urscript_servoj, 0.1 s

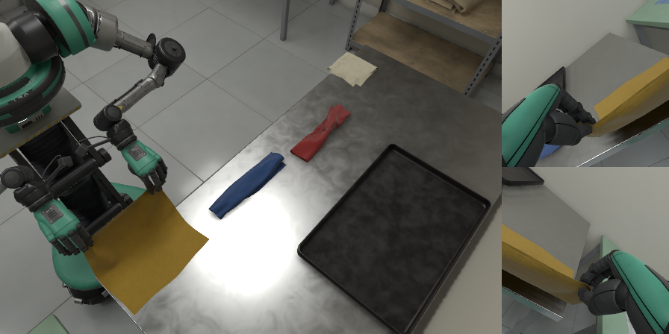R joints 44 51 -63 134 8 -82 72, 446 -114 138, 27 0 -96, 96 0 27, 0, tips 16 47 121, 21 57 126, 4 53 124, -12 50 121, -27 52 110. L joints 38 47 -58 133 6 -82 68, 447 101 136, 26 -2 -96, -96 1 -26, 0, tips 12 -44 124, 22 -49 125, 5 -52 127, -13 -47 122, -28 -48 109. Torso joints 291. Base. Camera 1024 -128 1042, -39 42 -82, 74 67 0
servoj([0.7661, 0.8952, -1.1043, 2.3349, 0.1418, -1.4331, 1.2635]) # right
rq_move(255) # right
set_thumb([0.016, 0.047, 0.121]) # right
set_index([0.021, 0.057, 0.126]) # right
set_middle([0.004, 0.053, 0.124]) # right
set_ring([-0.012, 0.050, 0.121]) # right
set_little([-0.027, 0.052, 0.110]) # right
servoj([0.6608, 0.8225, -1.0080, 2.3191, 0.1049, -1.4342, 1.1925]) # left
rq_move(255) # left
set_thumb([0.012, -0.044, 0.124]) # left
set_index([0.022, -0.049, 0.125]) # left
set_middle([0.005, -0.052, 0.127]) # left
set_ring([-0.013, -0.047, 0.122]) # left
set_little([-0.028, -0.048, 0.109]) # left
set_torso([0.291])
set_base([0.000, 0.000, 0.0000])

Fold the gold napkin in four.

servoj([0.7702, 0.9020, -1.0939, 2.3604, 0.1553, -1.4551, 1.2607]) # right
set_thumb([0.018, 0.065, 0.112]) # right
set_index([0.020, 0.041, 0.119]) # right
set_middle([0.005, 0.049, 0.122]) # right
set_ring([-0.012, 0.051, 0.121]) # right
set_little([-0.027, 0.053, 0.110]) # right
servoj([0.6657, 0.8256, -0.9985, 2.3418, 0.1176, -1.4569, 1.1884]) # left
set_thumb([0.019, -0.072, 0.111]) # left
set_index([0.019, -0.033, 0.118]) # left
set_middle([0.005, -0.041, 0.121]) # left
set_base([0.000, 0.000, -0.0001])
